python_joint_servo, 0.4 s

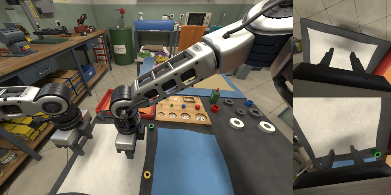R joints 111 0 -116 106 -74 61 12, 316 51 61, -1 0 -100, 100 -9 -1, 49. L joints 95 62 -104 130 86 -82 -27, 329 219 60, -1 1 -100, 100 -9 -1, 51. Torso joints 373. Base. Head 0 39. Camera 126 0 438, 78 0 -63, 0 -100 0
right.servo_j([1.938, -0.003, -2.020, 1.852, -1.292, 1.058, 0.213])
right.gripper.move(0.049)
left.servo_j([1.649, 1.078, -1.813, 2.271, 1.494, -1.424, -0.464])
left.gripper.move(0.051)
torso.move(0.373)
base.move(0.000, 0.000, 0.000)
head.move(0.000, 0.681)

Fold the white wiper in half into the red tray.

right.servo_j([1.871, -0.041, -2.090, 1.829, -1.378, 0.997, 0.242])
left.servo_j([1.560, 1.067, -1.853, 2.241, 1.382, -1.344, -0.463])
head.move(0.002, 0.681)
